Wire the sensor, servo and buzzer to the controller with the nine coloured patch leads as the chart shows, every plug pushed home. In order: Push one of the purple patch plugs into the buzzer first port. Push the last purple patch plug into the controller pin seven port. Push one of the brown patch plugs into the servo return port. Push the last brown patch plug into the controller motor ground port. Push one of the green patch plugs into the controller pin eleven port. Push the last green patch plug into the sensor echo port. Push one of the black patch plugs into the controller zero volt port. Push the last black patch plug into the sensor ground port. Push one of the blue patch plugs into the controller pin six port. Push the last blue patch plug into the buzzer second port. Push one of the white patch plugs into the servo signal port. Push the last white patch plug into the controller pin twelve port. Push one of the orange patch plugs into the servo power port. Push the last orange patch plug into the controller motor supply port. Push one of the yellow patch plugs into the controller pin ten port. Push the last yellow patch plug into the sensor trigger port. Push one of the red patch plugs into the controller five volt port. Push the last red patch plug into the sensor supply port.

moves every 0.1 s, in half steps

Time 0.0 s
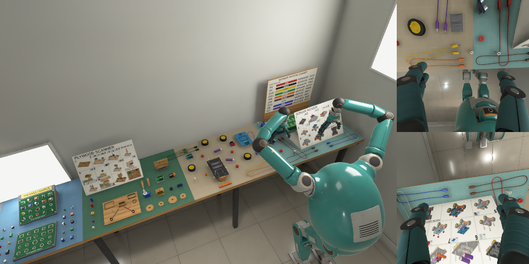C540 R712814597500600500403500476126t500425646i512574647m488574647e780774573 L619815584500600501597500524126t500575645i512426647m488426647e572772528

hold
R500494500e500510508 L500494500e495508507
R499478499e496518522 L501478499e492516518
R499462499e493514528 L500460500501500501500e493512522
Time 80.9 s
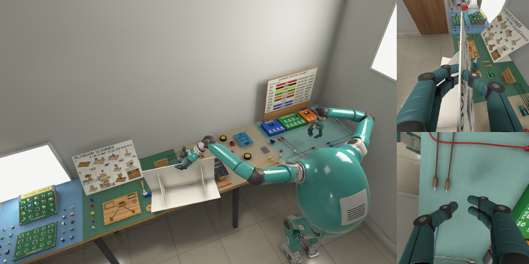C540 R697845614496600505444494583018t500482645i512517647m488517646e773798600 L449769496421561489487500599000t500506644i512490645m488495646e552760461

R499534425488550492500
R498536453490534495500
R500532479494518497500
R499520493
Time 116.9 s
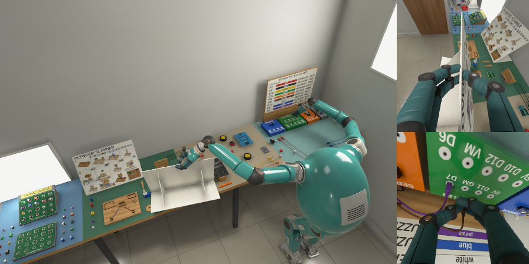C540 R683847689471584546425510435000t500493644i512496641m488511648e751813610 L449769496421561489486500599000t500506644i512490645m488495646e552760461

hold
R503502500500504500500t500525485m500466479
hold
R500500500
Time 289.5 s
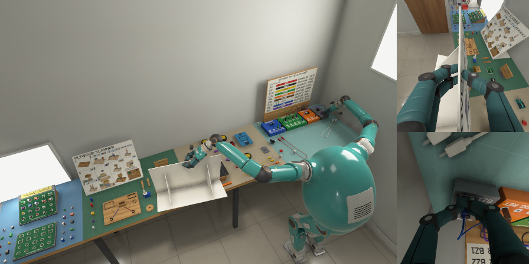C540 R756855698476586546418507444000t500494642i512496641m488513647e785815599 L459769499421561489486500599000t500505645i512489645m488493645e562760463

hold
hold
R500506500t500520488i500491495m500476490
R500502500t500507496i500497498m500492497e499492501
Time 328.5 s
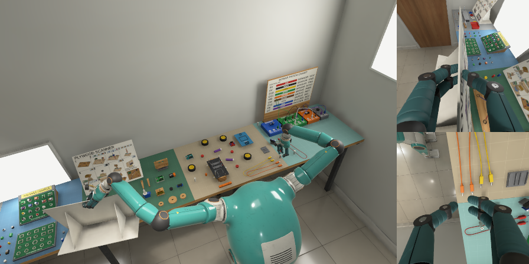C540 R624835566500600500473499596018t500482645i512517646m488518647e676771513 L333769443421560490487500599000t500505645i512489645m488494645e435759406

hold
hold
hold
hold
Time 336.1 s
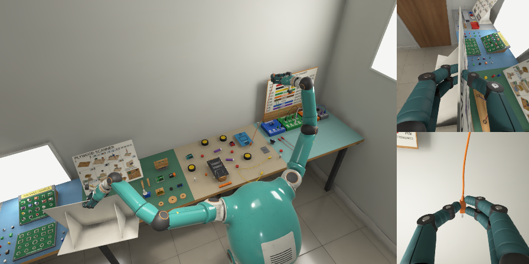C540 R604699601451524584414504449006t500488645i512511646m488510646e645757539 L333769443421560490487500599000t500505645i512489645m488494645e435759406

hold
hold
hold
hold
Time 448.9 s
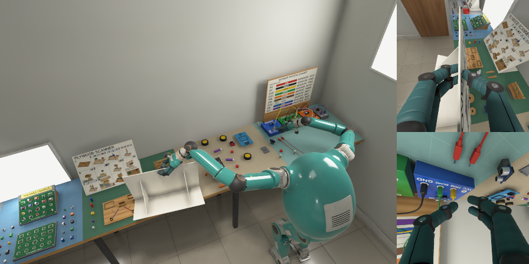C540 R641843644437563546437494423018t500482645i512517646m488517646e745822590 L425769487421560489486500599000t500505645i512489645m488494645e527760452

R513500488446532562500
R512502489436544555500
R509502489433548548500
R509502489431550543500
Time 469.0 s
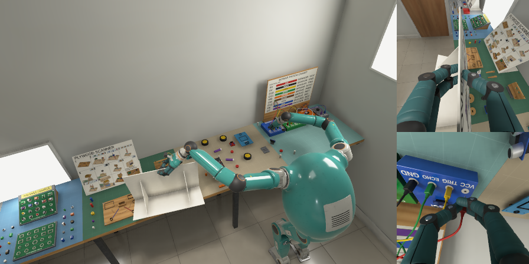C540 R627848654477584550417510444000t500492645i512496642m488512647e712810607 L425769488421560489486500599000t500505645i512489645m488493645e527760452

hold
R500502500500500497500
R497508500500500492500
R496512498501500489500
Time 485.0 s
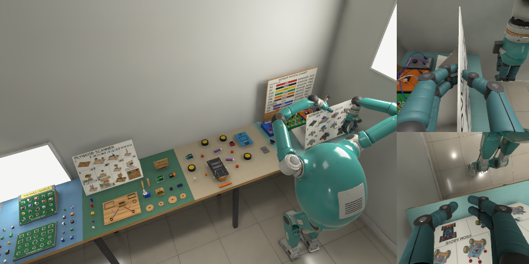C540 R751826602492597476402488484018t500482646i512517646m488517647e792756552 L723797633576560524530499405000t500505645i512489645m488494645e613773585

L489504502e487494498
L487506504
L487510504500498500500
L490510507
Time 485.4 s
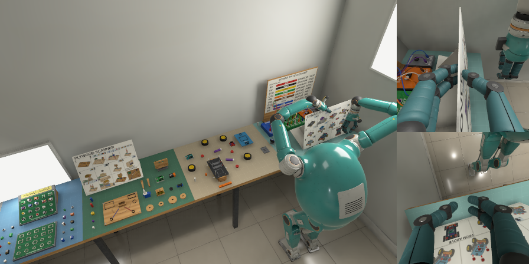C540 R751826602492597476402488484018t500482646i512517646m488517647e793756552 L720798634576560525532499405000t500505645i512489646m488493645e611773585

L492510510
L491508519497500500500
L489506526494500500500
L487508533496500498500
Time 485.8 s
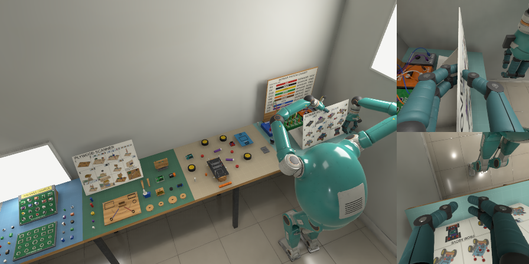C540 R751826602492597476402488484018t500482646i512517646m488517647e793756552 L718801638576561524532497405000t500505645i512489646m488494645e611776585

L487510536494500497500
L487512536t500474483i500522489
L487514533496500498500
L487514531496500498500
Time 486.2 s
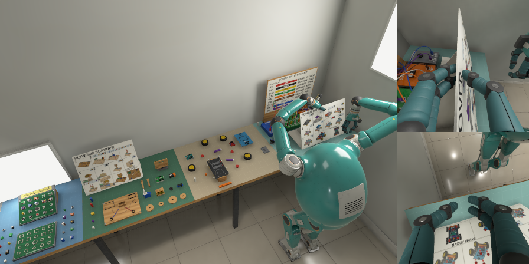C540 R751825602492597476402488484018t500482646i512517646m488517647e793756552 L715803645577560522532493406000t500505644i512488646m488494645e613781587

L490514528496500498500
L490514525496500498500
L492512521
L495510518497500500500
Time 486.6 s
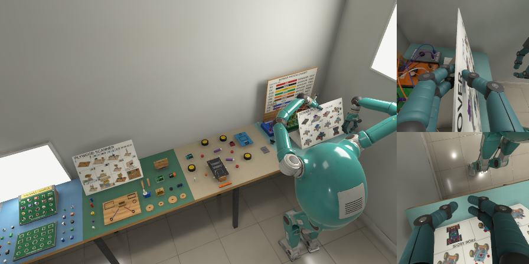C540 R751826602492597476402488484018t500482646i512517646m488517647e793756552 L713806652578560519532489406000t500505644i512488646m488494645e617784587

L496510514
L497508511i500524487m500526483
L497508508500502500500
hold
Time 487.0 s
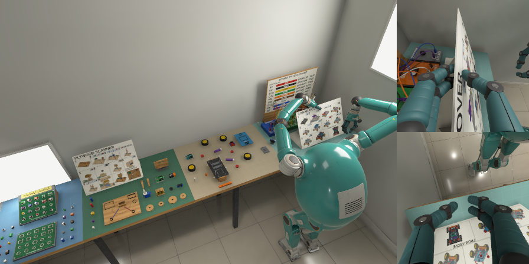C540 R751826602492597476402488484018t500482646i512517646m488517647e793756552 L712807654578560518532488406000t500505644i512487646m488494645e619786587

hold
hold
L500498500500500500500
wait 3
L500500500500500500500
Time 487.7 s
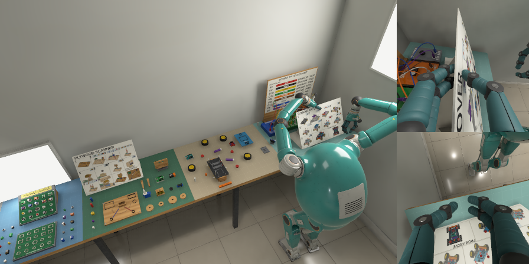C540 R751826602492597476402488484018t500482646i512517646m488517647e793756552 L712807654578560518532487406000t500505644i512487646m488494645e619786587

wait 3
Lt500482489i500518491m500519489
Lt500494497i500506498m500506497
Lt500501500i500499500m500499500
Lt500502500i500498500m500498500
Lt500503500i500497500m500497500
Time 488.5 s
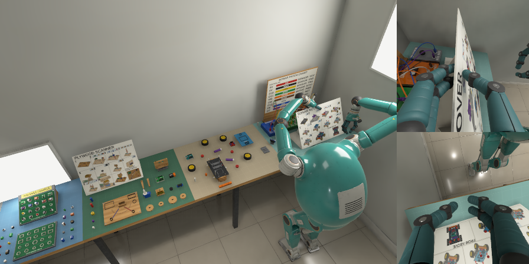C540 R751825602492597476402488484018t500482646i512517646m488517647e793756552 L712807654578560518532487406002t500507645i512485647m488492646e619786587

Lt500505500i500496500m500496500
Lt500517500i500487499m500485500
Lt500522501i500478499m500476500
Li500478498
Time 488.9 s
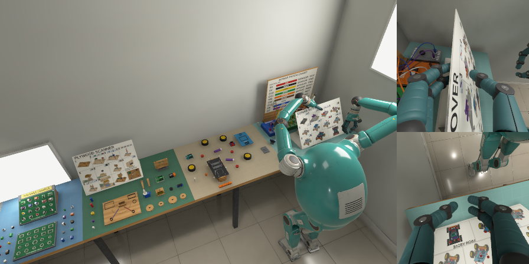C540 R751825602492597476402488484018t500482646i512517646m488517647e793756552 L712807654578560518532487406035t500524645i512470646m488476646e619786587

Li500489500m500489501
Li500501501m500498501
Li500508501
hold
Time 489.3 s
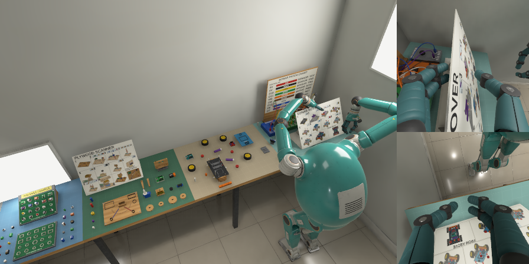C540 R751825602492597476402488484018t500482646i512517646m488517647e793756552 L712807654578560518532487406046t500531646i512465647m488469647e619786587

hold
L499496501
L498478510501500501500
L496458517
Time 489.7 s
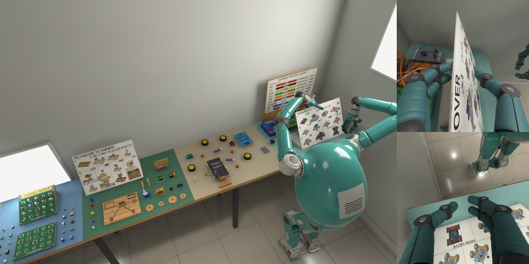C540 R751825602492597476402488484018t500482646i512517646m488517647e793756552 L711804655578560518532487406044t500531646i512470647m488470647e621785587

L493440519
L491430519
L484440503
L478462479
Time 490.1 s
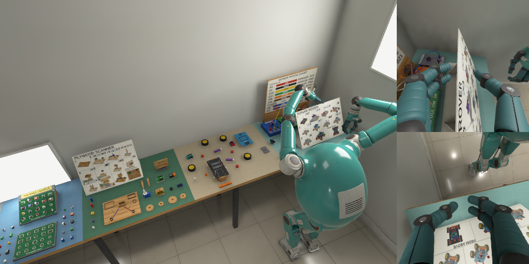C540 R751826601492597476402488484018t500482646i512517646m488517647e793756552 L709791657578560518532488406044t500531646i512470647m488470647e630776584

L470474467
L469478463
L463478450
L451476431
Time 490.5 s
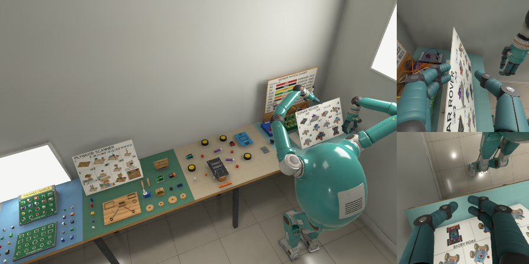C540 R751826602492597476402488484018t500482646i512517646m488517647e793756552 L703786649578560519532488406044t500531646i512470647m488470647e611775585

L440482419
L438492416
L439498415500502500500
L439500415e404492463
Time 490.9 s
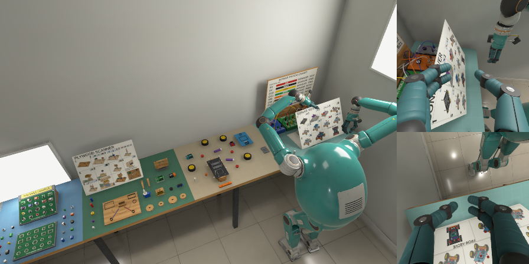C540 R751826602492597476402488484018t500482646i512517646m488517647e793756552 L688784629578560519532488406044t500531646i512470647m488470647e587773580

L442500418
L446500425
L456500440
L468500456
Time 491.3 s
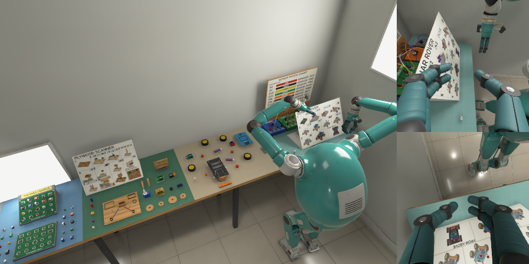C540 R751825601492597476402488484018t500482646i512517646m488517647e793756552 L678784614578559519532488406044t500531646i512470647m488470647e570772571

L483502475499500501500
L495500491
hold
hold
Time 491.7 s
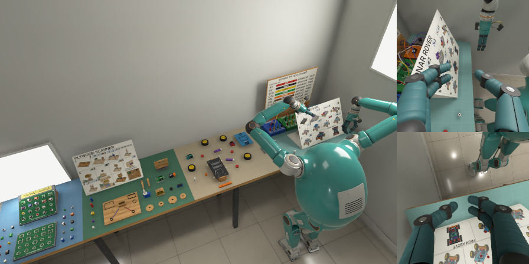C540 R751826602492597476402488484018t500482646i512517646m488517647e793756552 L676784612578560519532488406044t500531646i512470647m488470647e568772569

L500500500
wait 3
L499502501
hold
hold
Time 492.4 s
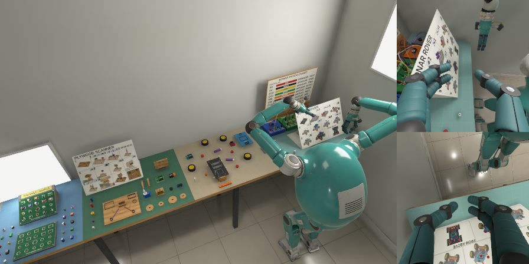C540 R751826602492597476402488484018t500482646i512517646m488517647e793756552 L676784612578560519532488406044t500531646i512470647m488470647e568772569

hold
hold
hold
hold
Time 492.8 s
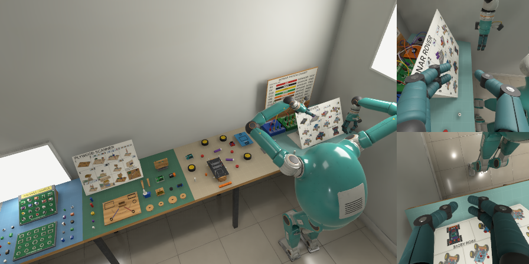C540 R751826602492597476402488484018t500482646i512517646m488517647e793756552 L676784612578560519532488406044t500531646i512470647m488470647e568772569

hold
hold
hold
hold
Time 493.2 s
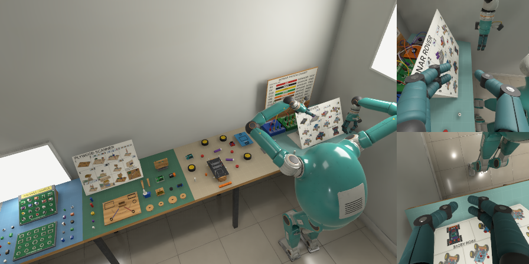C540 R751825602492597476402488484018t500482646i512517646m488517647e793756552 L676784612578560519532488406044t500531646i512470647m488470647e568772569

done
